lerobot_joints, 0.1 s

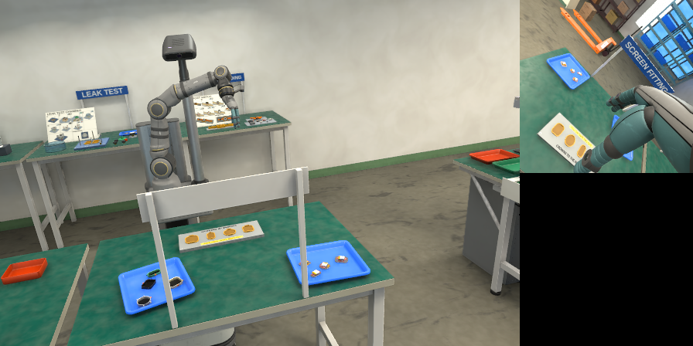R joints -76 -1 -1 76 -36 94 69, 244 322 437, 0 0 -100, 100 0 0, 81, tips 13 -10 103, 18 89 104, 3 90 105. Torso joints 577. Base. Camera 1793 71 777, -92 20 -34, 24 97 -9
{"j1.pos": -76.3, "j2.pos": -1.4, "j3.pos": -0.6, "j4.pos": 76.1, "j5.pos": -35.8, "j6.pos": 93.9, "j7.pos": 69.5, "grip.pos": 100, "thumb_x.pos": 12.6, "thumb_y.pos": -10.3, "thumb_z.pos": 103.3, "index_x.pos": 17.8, "index_y.pos": 89.0, "index_z.pos": 104.3, "middle_x.pos": 3.4, "middle_y.pos": 89.6, "middle_z.pos": 105.3, "t1.pos": 576.5, "forward.pos": 0.0, "left.pos": 0.0, "turn_left.pos": 0.0}

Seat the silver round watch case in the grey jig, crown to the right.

{"j1.pos": -76.3, "j2.pos": -1.4, "j3.pos": -0.6, "j4.pos": 76.0, "j5.pos": -35.8, "j6.pos": 93.9, "j7.pos": 69.4, "grip.pos": 100, "thumb_x.pos": 12.6, "thumb_y.pos": -10.3, "thumb_z.pos": 103.3, "index_x.pos": 17.8, "index_y.pos": 89.0, "index_z.pos": 104.3, "middle_x.pos": 3.4, "middle_y.pos": 89.6, "middle_z.pos": 105.3, "t1.pos": 576.5, "forward.pos": 0.6, "left.pos": -7.7, "turn_left.pos": -0.2}
